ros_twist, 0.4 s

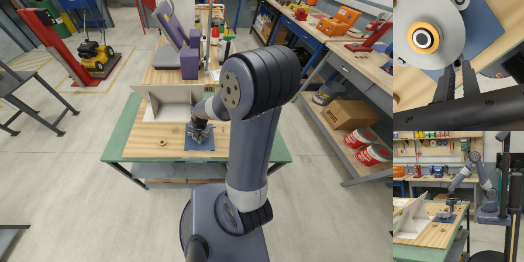R 398 140 100, -1 0 -100, -43 -90 0, 14. Base. Head 0 54. Camera 14 154 714, 58 0 -81, 0 -100 0

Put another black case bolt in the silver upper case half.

twist: {linear: {x: 0.014, y: -0.133, z: 0.072}, angular: {x: 0.00, y: 0.00, z: 0.21}}
gripper: {position: 0.026}
cmd_vel: {linear: {x: 0.000, y: 0.000}, angular: {z: 0.000}}
head: {pan: 0.00, tilt: 0.00}
